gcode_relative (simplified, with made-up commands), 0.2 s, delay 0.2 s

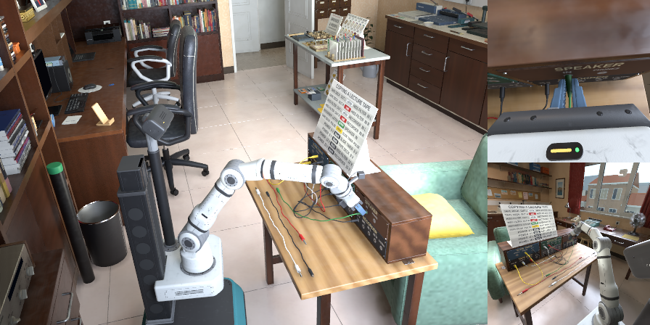R 739 -195 883, 58 10 -81, 17 -99 0, 10. Camera 257 -1567 1862, 3 88 -47, 100 -7 -7

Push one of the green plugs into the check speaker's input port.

G91 G1 X-2.2 Y-0.4 Z-0.1 A0.0 B-0.1 C0.1 S24.2
